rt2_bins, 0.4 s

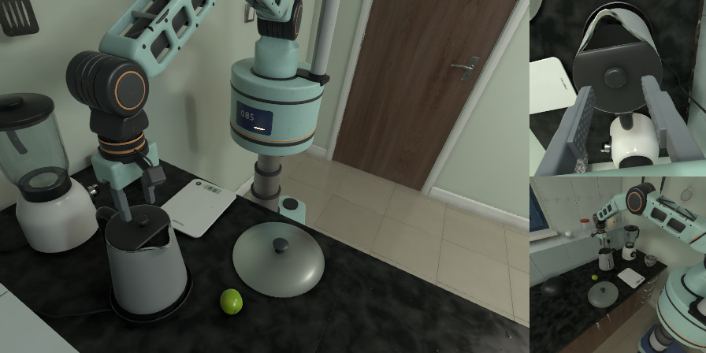R 744 116 270, -1 0 -100, 100 3 -1, 44. Camera 991 485 662, -72 -36 -60, -50 86 8

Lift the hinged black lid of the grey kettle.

0 126 126 101 128 128 124 115
